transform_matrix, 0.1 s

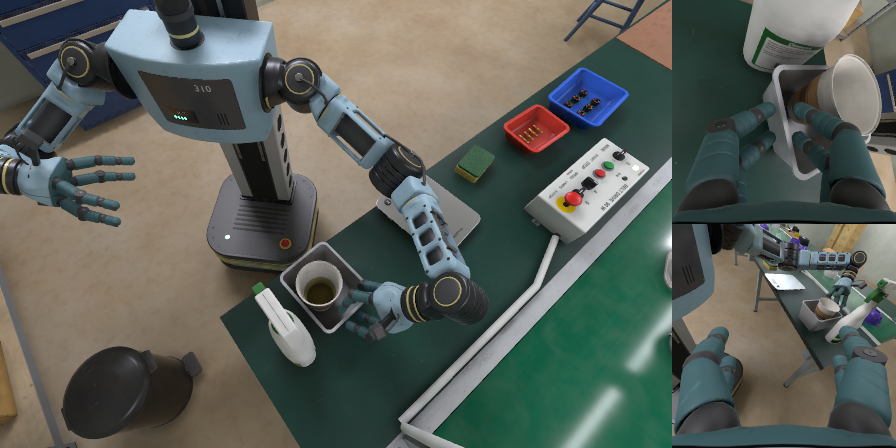R 370 -53 218, -20 90 -39, 89 33 30, 112, tips 19 -66 131, 19 66 131, -19 66 131, -19 -66 131. L 508 397 76, 2 -67 -74, -73 -51 45, 18, tips 19 17 131, 19 -17 131, -19 -17 131, -19 17 131. Camera 650 366 723, -46 -4 -89, -11 99 2
right matrix: -0.397 0.895 -0.203 0.370 0.286 0.331 0.899 -0.053 0.872 0.299 -0.388 0.218; gripper: 0.112; thumb: 0.019 -0.066 0.131; index: 0.019 0.066 0.131; middle: -0.019 0.066 0.131; ring: -0.019 -0.066 0.131
left matrix: 0.684 -0.729 0.015 0.508 -0.531 -0.512 -0.675 0.397 0.500 0.454 -0.738 0.076; gripper: 0.018; thumb: 0.019 0.017 0.131; index: 0.019 -0.017 0.131; middle: -0.019 -0.017 0.131; ring: -0.019 0.017 0.131

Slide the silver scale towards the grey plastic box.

right matrix: -0.398 0.895 -0.203 0.370 0.285 0.331 0.900 -0.053 0.872 0.300 -0.387 0.219
left matrix: 0.685 -0.728 0.015 0.517 -0.530 -0.513 -0.675 0.410 0.500 0.455 -0.737 0.113; ring: -0.019 0.018 0.131
